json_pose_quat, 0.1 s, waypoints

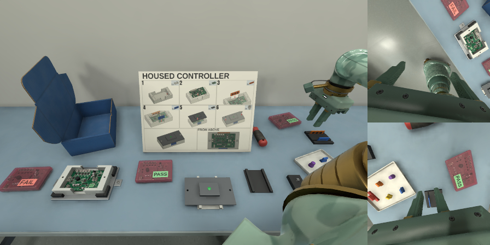R 197 -719 109, -1 1 -100, 83 -56 -1, 27. L 456 241 243, 0 0 -100, 0 -100 0, 110. Base. Head -39 41. Camera 157 -53 498, 58 -47 -66, -63 -78 0
{"right": {"position": [0.197, -0.719, 0.109], "rotation": [0.007, -0.883, -0.470, 0.002], "gripper": 0.027}, "left": {"position": [0.456, 0.241, 0.243], "rotation": [0.000, 1.000, 0.000, 0.001], "gripper": 0.110}, "base": [0.000, 0.000, 0.000], "head": [-0.681, 0.724]}

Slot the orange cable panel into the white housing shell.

{"right": {"position": [0.170, -0.800, 0.074], "rotation": [0.001, -0.895, -0.446, 0.004]}, "left": {"position": [0.455, 0.242, 0.242], "rotation": [0.000, 1.000, 0.000, 0.000]}, "head": [-0.665, 0.719]}
